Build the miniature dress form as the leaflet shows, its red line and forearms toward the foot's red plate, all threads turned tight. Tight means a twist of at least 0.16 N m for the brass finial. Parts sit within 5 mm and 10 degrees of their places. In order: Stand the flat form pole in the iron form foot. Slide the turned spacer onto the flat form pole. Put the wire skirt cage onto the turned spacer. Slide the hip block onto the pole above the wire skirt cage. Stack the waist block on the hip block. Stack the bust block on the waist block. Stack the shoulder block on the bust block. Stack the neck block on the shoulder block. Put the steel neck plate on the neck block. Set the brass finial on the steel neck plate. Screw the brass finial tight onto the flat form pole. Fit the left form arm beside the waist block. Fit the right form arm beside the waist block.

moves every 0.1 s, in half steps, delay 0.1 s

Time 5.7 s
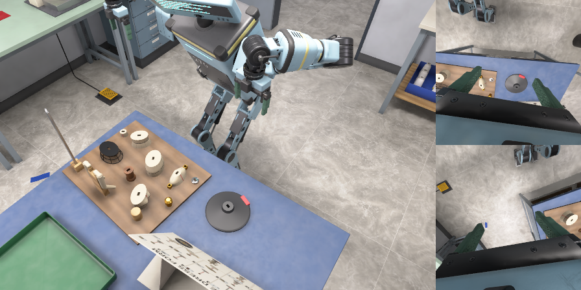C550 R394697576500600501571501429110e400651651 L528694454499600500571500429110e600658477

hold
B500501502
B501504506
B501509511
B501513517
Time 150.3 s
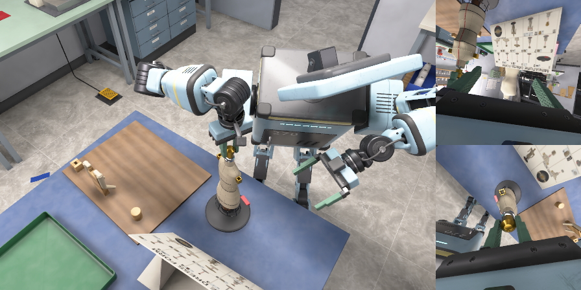C550 R508687394501600498411500454029e451656440 L559693366417546470534501406110e675643404

R500500500500610500500
R500500500500610500500
R500500500500610500500
R500500500498610501500
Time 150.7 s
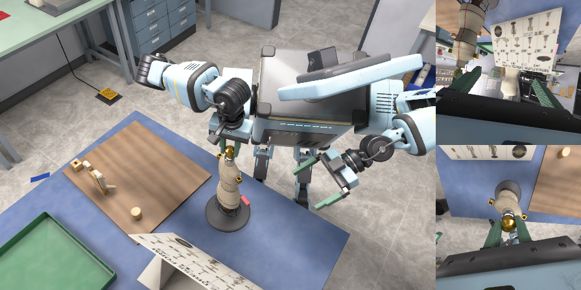C550 R509687394501600498410502543029e452651444 L559693366417546470534501406110e675643404

R500500500498612501500e509482518
R500500500500610500500
R500500500500610500500
R500500500500610500500
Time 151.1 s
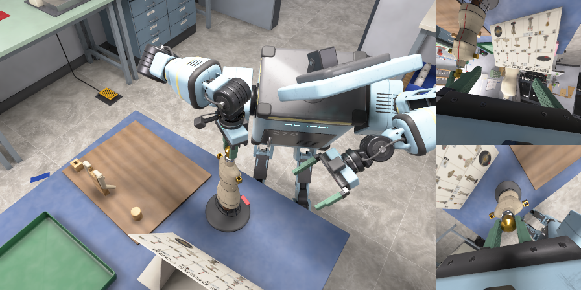C550 R509687394501600498470502595029e455647448 L559693366417546470534501406110e675643404

R500500500498610501500
R500500500498610501500
R500500500500610500500
R500500500500610500500
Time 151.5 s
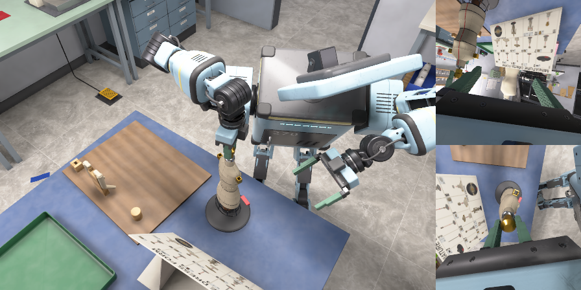C550 R509687394501600498549501587029e459641453 L559693366417546470534501406110e675643404

R500500500498608501500
R500500500498606501500e515484515
R498500501498606501500e505496504
R497500499500606500500e498502501
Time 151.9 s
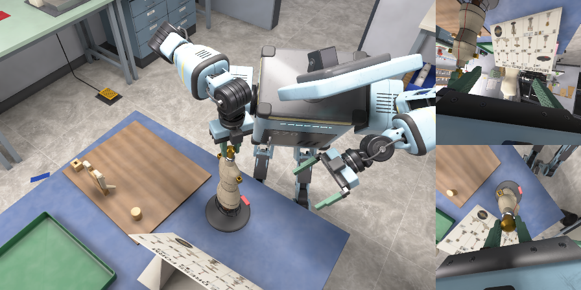C550 R509687394501600498597500526029e464635458 L559693366417546470534501406110e675643404

R499500498500604500500e501500502
R500500500498604501500e500498500
R500500500498604501500e500498500
R500500500500606500500e499502498
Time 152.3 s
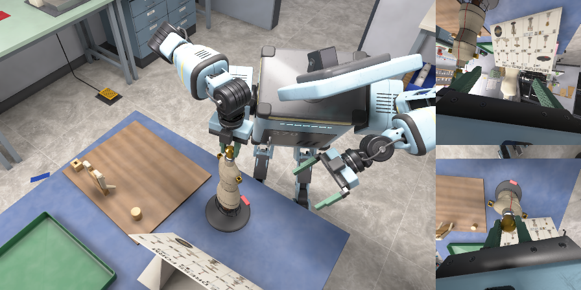C550 R509687394501600498591498459029e464635458 L559693366417546470534501406110e675643404

R500500500500606500500e502500499
R498500501500604500500e503498501
R500500500500604500500e500498500
R500500500500606500500e503498501
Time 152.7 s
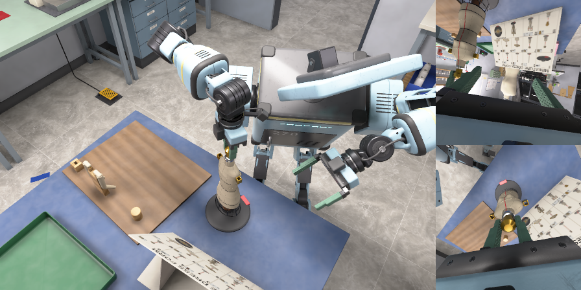C550 R508687394501600498527497404029e464635458 L559693366417546470534501406110e675643404

R500502500500586500510e499502498
R500502500500546500509
hold
hold
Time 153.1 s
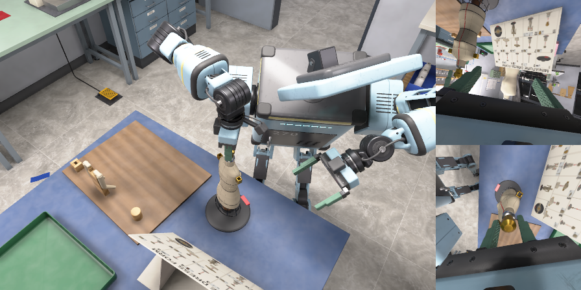C550 R508687394501600498478498403038e464635458 L559693366417546470534501406110e675643404

R500500500500480500500e483518484
R500498500500440500500e467534470
R497500499500408500500
R497500499500398500500
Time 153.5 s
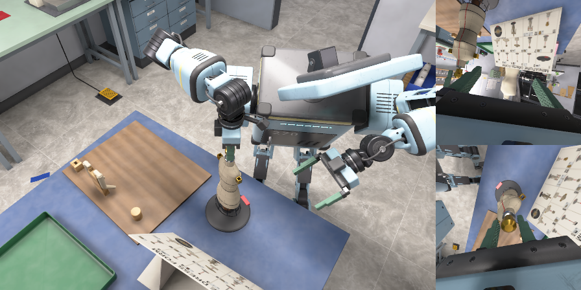C550 R509687394501600498506498400038e460639455 L559693366417546470534501406110e675643404

R501500502501396502500
R503500501500396500500e483528475
R500500500500396500500
R497502499500398500500
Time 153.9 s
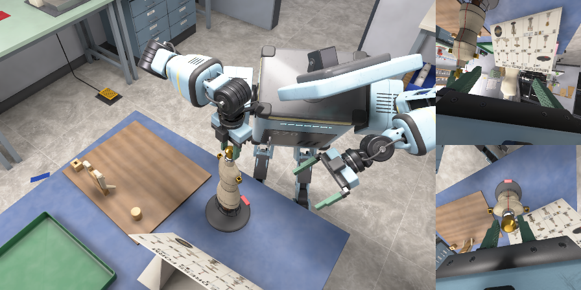C550 R509687394501600498574497433038e456645450 L559693366417546470534501406110e675643404

R500500500500398500500
R502500499501396502500
R502500499501396502500
R500500500500396500500
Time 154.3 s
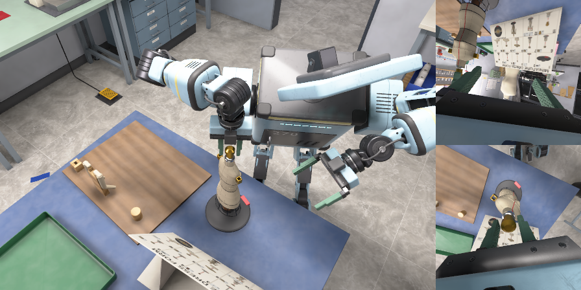C550 R509687394501600498600499504038e453649446 L559693366417546470534501406110e675643404

R500500500500398500500
R500500500500396500500e492522480
R500500500501396502500
R500502500501398502500
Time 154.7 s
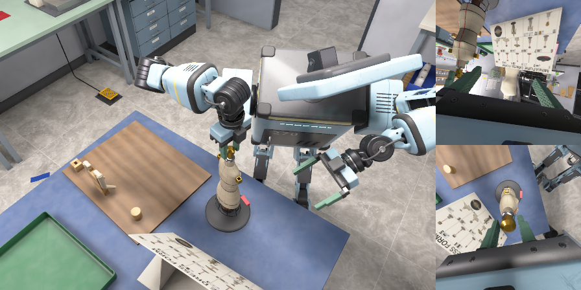C550 R509687394501600497576501565038e451653443 L559693366417546470534501406110e675643404

R500500500500398500500
R500500500500396500500e494522480
R500500500500396500500
R500502500501396502500e501502497
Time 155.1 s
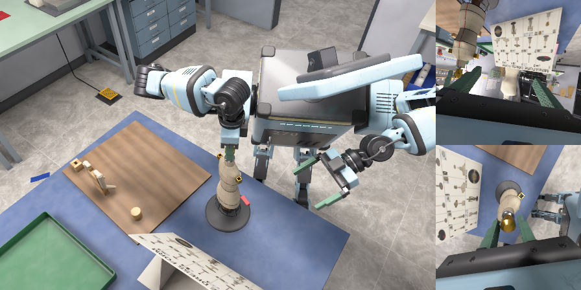C550 R509687394501600497500503600038e450657439 L559693366417546470534501406110e675643404

R500500500501396502500
R501498502500398500500e502494504
R500500500500398500500
R499500498500396500500e499502498
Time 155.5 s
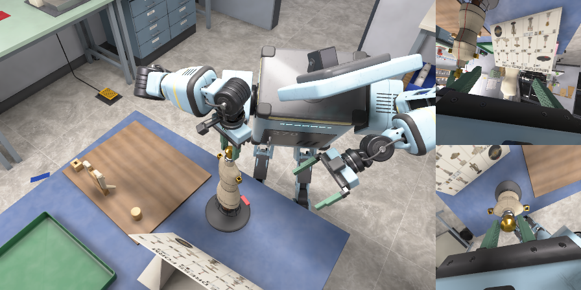C550 R509687395501600498430503572038e450658438 L559693366417546470534501406110e675643404

R499502498500396500500e500500500
R500500500500396500500
R501500502500416500500e503494505
R500500500500456500500
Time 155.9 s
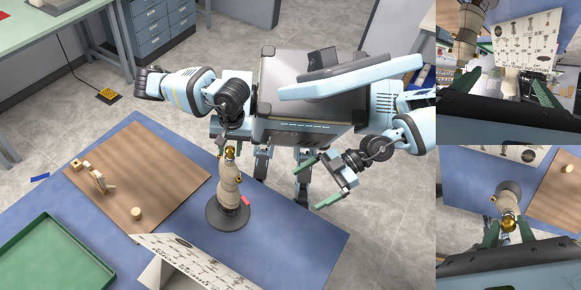C550 R509687394501600498400501504038e450658438 L559693366417546470534501406110e675643404

hold
hold
hold
R500500500500500500484
hold
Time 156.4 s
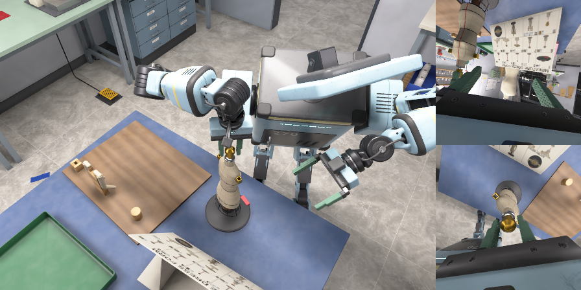C550 R509687394501600498400501493038e450657439 L559693366417546470534501406110e675643404

hold
hold
R500500500500520500500
R500500500500560500500
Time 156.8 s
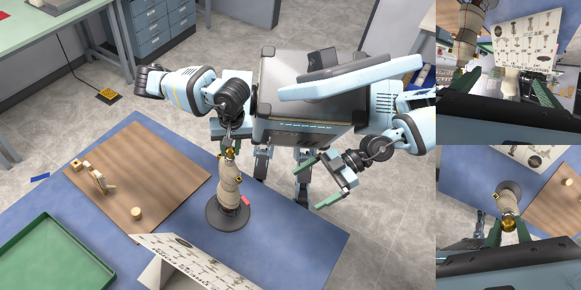C550 R509687394501600498400501494029e450657439 L559693366417546470534501406110e675643404

R500500500500592500490
R500500500500602500500
R500500500500604500500e506482515
R500500500500604500500
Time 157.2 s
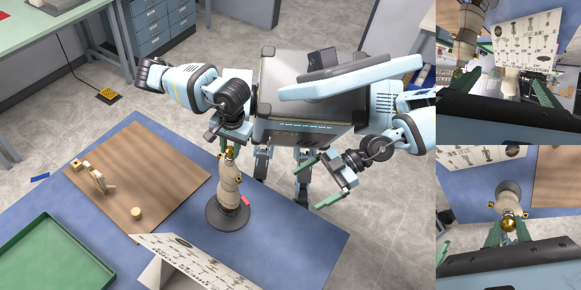C550 R509687394501600498418502557029e451653442 L559693366417546470534501406110e675643404

R500500500500604500500
R500500500500604500500
R498500501500604500500e509482518
R500500500500604500500
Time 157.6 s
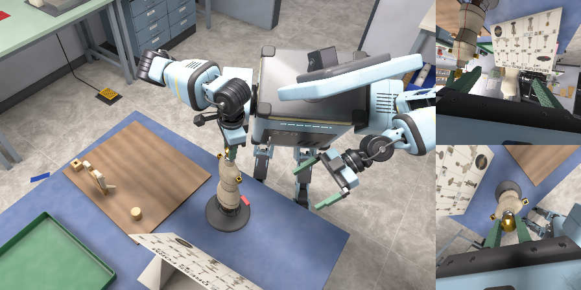C550 R509687394501600498481502598029e453649446 L559693366417546470534501406110e675643404

R500500500500602500500
R500500500500604500500
R500500500500604500500
R500502500500604500500e515478519
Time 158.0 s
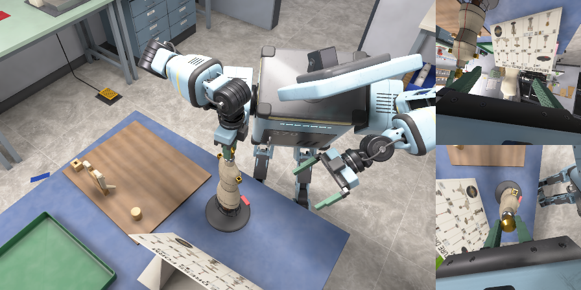C550 R509687394501600498555501584029e456644450 L559693366417546470534501406110e675643404

R500502500500604500500
R500502500500604500500
R498502501500604500500e511488512
R498502501500604500500e499500503
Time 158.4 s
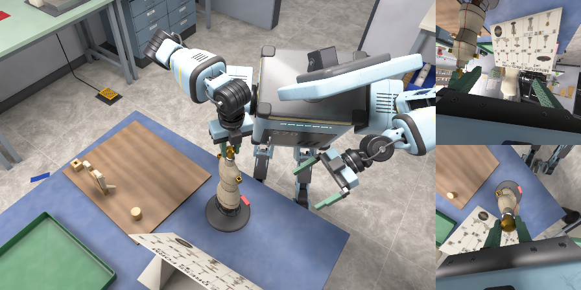C550 R509687394501600498597499522029e460639455 L559693366417546470534501406110e675643404

R500502500500604500500e499502498
R500502500500604500500e502500499
R500502500501602502500e500500500
R500502500500604500500e500500500
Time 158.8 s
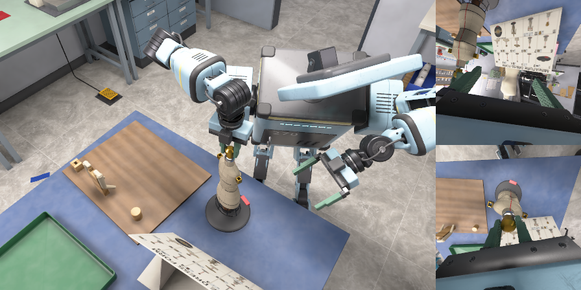C550 R509687394502600498585497448029e461639455 L559693366417546470534501406110e675643404

R498502501500604500500e500500500
R498502501501604502500e498502496
R500502500501604502500e497504495
R500502500500602500500e504496503
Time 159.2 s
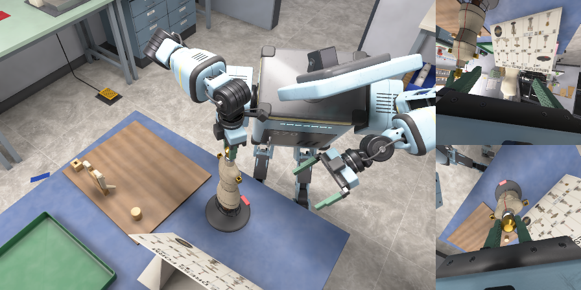C550 R509687394501600498525497403029e460639455 L559693366417546470534501406110e675643404

R498502501500584500510
R500502500500544500509
R500500500
hold
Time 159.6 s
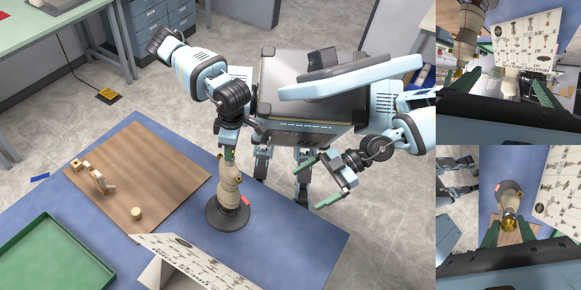C550 R509688394501600498477498403039e462637456 L559693366417546470534501406110e675643404

R500500500500480500500e485518483
R500500500500440500500e470534468
R499500498500408500500
R499500498500398500500
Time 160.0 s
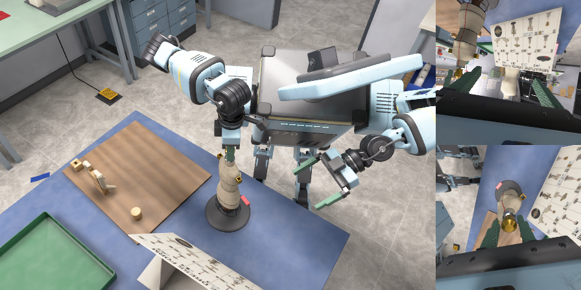C550 R509688394501600498505498400038e459641453 L559693366417546470534501406110e675643404

R500500500501396502500e483528475
R500500500501398502500
R500500500500398500500
R500500500500396500500
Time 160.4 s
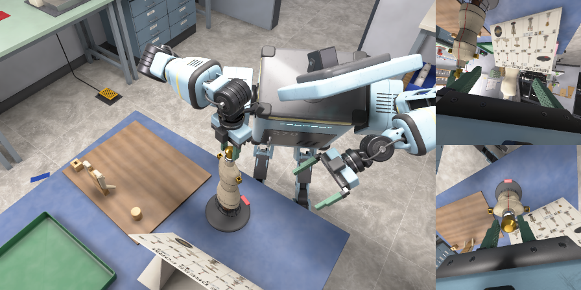C550 R509688394501600498573498432038e455646448 L559693366417546470534501406110e675643404

R500502500500396500500
R500500500500396500500
R500500500501396502500
R500500500501396502500
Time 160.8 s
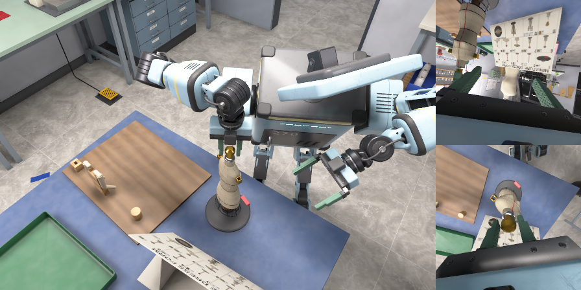C550 R508688394501600497600499502038e452651445 L559693366417546470534501406110e675643404

R500500500502398499500e492522480
R500500500502398499500
R499502498500396500500
R500500500498396501500
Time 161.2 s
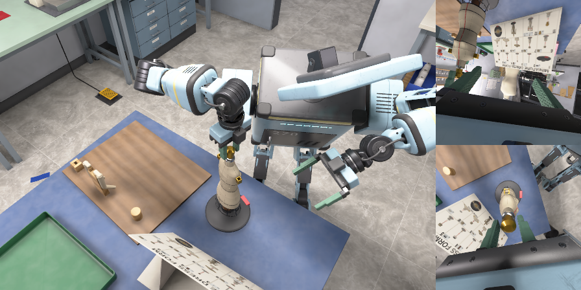C550 R508688394502600498570500571038e451655441 L559693366417546470534501406110e675643404

R501500502500396500500e495520482
R500500500501398502500
R499502498500398500500e501502497
R500500500500398500500
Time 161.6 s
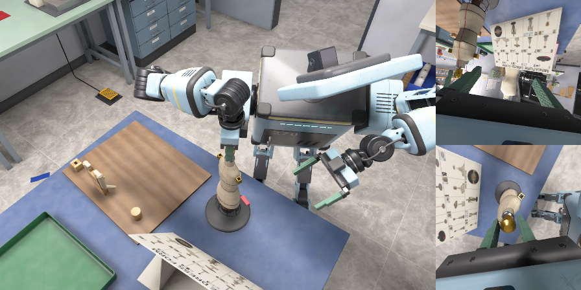C550 R508688394501600498501502600038e450658438 L559693366417546470534501406110e675643404

R501498502500396500500e502496504
R500500500500396500500
R500500500500396500500e499502498
R500502500500398500500e500498500
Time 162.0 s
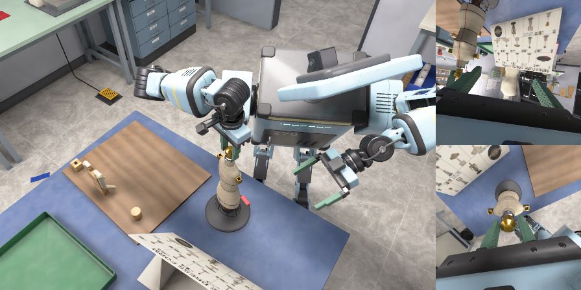C550 R509688394502600498431503573038e450658438 L559693366417546470534501406110e675643404

R500500500500396500500
R500500500500396500500e501498502
R500500500500416500500
R500500500498456501500
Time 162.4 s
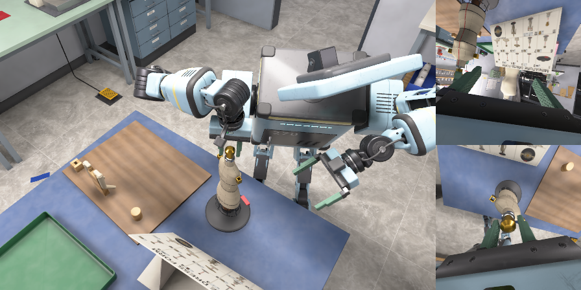C550 R509688394501600498400501506038e450658438 L559693366417546470534501406110e675643404

hold
hold
hold
R500498500500500500484
hold
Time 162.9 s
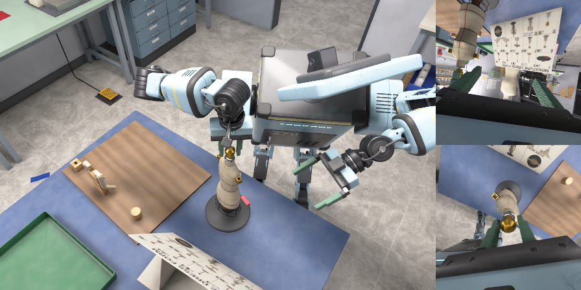C550 R509688394501600498400501495038e450658438 L559693366417546470534501406110e675643404

R500500500
hold
R500500500500520500500
R500500500500560500500
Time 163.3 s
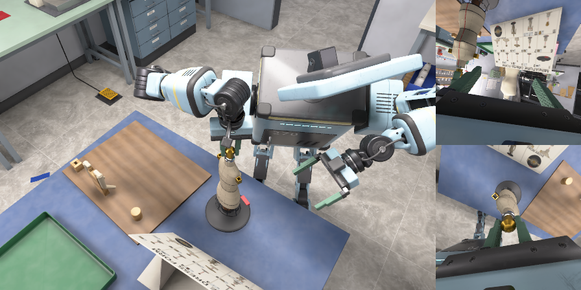C550 R509688394501600497400501496030e450658438 L559693366417546470534501406110e675643404

R500500500500590500490
R500500500500602500500e504484516
R500500500500602500500
R500500500500602500500
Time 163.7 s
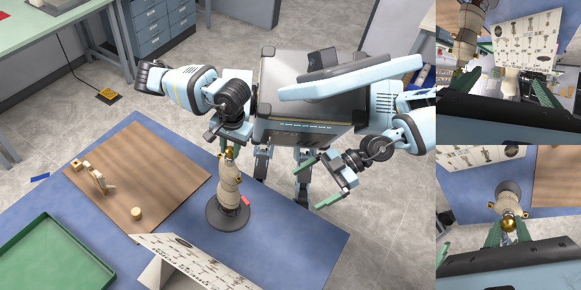C550 R508688394501600498418502558029e451655441 L559693366417546470534501406110e675643404

R500500500499604498500
R500500500499604498500e504484516
R500500500500602500500
R500502500500604500500
